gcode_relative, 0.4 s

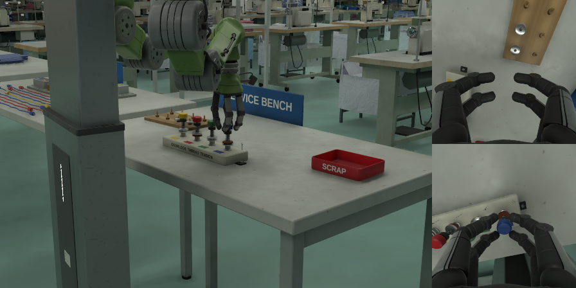R 314 40 922, 0 0 -100, -7 -100 0, 17, tips 18 -17 147, 18 17 147, -18 17 147, -18 -16 146. L 397 396 975, 0 0 -100, 91 41 0, 28, tips 18 22 131, 18 -22 130, -18 -22 130, -18 22 130. Base. Camera -567 -1415 1313, 49 84 -25, 86 -50 0

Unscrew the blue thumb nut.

T1 G91 G1 X0.7 Y0.3 Z0.1 A-0.1 B-0.1 C-47.4 S16.2
T1 M100 (index) 0.0 -1.5 -0.1
T2 G91 G1 X0.3 Y0.0 Z-0.1 A0.0 B0.0 C0.0 S28.5
